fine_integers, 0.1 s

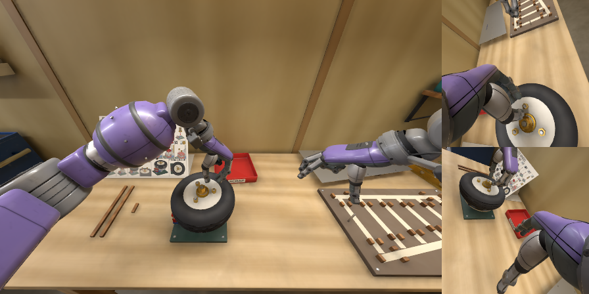R 416 -266 1070, 0 0 -100, 70 71 0, 96, tips 15 -12 123, 23 106 124, 6 106 125, -10 40 66. L 468 22 1041, -11 23 -97, -41 87 26, 19, tips 15 -30 124, 24 -64 126, 6 -64 125, -10 -40 66. Base. Head 0 34. Camera 164 0 1359, 83 0 -56, 0 -100 0
41608,-26564,106967,11963,29018,-4,9600,1527,-1220,12288,2350,10605,12412,622,10638,12549,-972,4047,6598,46797,2210,104120,6701,-29805,-3920,1908,1481,-2991,12430,2419,-6386,12553,644,-6411,12493,-994,-4037,6576,0,0,0,12,6004

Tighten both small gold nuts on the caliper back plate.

41613,-26561,106969,11962,29017,-3,9600,1499,-1198,12280,2343,10626,12452,673,10684,12530,-970,4048,6588,46825,2664,104110,6896,-29640,-3531,1902,1471,-3013,12427,2411,-6464,12550,665,-6453,12533,-992,-4037,6585,6,-6,-1,8,6003
